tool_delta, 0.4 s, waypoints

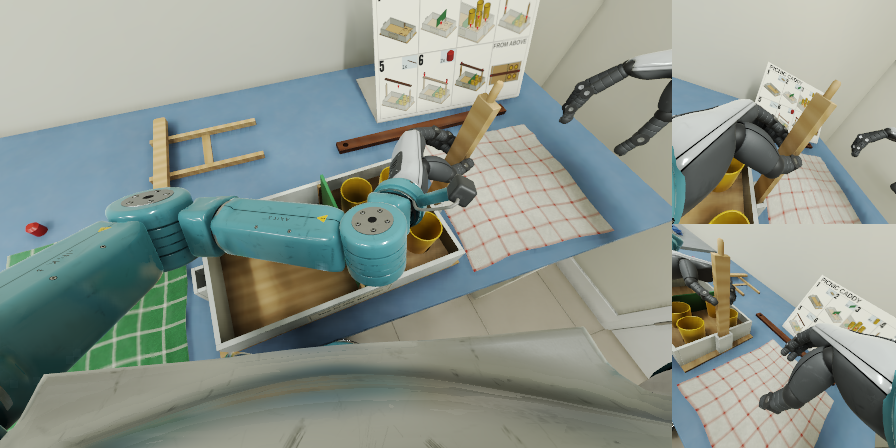R 397 286 317, -27 94 -22, -63 0 78, 70, tips 15 4 124, 21 89 125, 4 90 125. L 180 297 280, 88 31 35, 36 4 -93, 24, tips 17 -25 124, 20 -64 125, 5 -64 125. Base. Camera 489, 0 88 47, 100 0 0

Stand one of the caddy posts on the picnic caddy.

R499500500500500500501t500500500i500500500m500499500 L492499503500499500485t496470489i500517494m500513494 B500500500
